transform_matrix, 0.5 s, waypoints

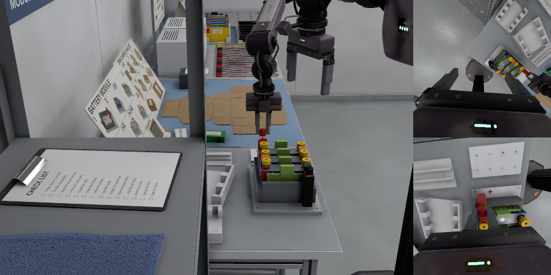R 389 -336 162, -1 0 -100, -84 54 1, 21. L 512 -5 438, 0 0 -100, 0 -100 0, 110. Base. Camera 1296 849 829, -46 -78 -42, -86 51 -2
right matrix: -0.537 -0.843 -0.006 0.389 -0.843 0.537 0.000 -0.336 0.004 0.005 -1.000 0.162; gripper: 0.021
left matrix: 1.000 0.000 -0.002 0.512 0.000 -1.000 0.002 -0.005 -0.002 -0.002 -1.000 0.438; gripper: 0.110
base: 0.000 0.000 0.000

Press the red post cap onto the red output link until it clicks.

right matrix: -0.537 -0.843 -0.006 0.389 -0.843 0.537 0.000 -0.336 0.004 0.005 -1.000 0.151; gripper: 0.010
left matrix: 1.000 -0.001 -0.001 0.511 -0.001 -1.000 0.001 -0.005 -0.001 -0.001 -1.000 0.439
